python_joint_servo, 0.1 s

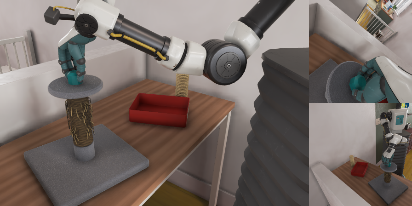R joints 36 -7 80 -33 -90 42, 584 -256 298, -1 0 -100, 67 -74 0, 29, tips 15 25 124, 21 70 125, 3 69 125, -12 65 122, -27 67 109. Torso joints 437. Base. Camera 455 419 536, -12 -89 -44, -99 12 1
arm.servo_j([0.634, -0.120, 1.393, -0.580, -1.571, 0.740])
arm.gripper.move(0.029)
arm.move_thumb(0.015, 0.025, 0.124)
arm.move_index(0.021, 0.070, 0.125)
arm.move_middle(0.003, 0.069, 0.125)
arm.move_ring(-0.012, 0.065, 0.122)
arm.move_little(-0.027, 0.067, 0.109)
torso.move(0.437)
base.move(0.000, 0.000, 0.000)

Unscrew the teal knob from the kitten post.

arm.servo_j([0.578, -0.022, 1.553, -0.227, -1.516, 0.298])
arm.gripper.move(0.014)
arm.move_thumb(0.017, 0.050, 0.116)
arm.move_index(0.021, 0.056, 0.122)
arm.move_middle(0.004, 0.062, 0.123)
